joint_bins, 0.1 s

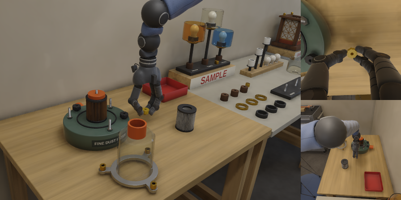R joints 111 30 -127 101 -61 13 -82, 779 -181 842, -1 0 -100, -48 -88 1, 18, tips 0 -21 176, 15 22 178, -15 18 177. Torso joints 636. Camera 387 713 1345, 35 -83 -43, -91 -41 7

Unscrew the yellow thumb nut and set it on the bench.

122 129 132 126 126 124 126 5 128 129 128 128 127 128 128 127 128 128
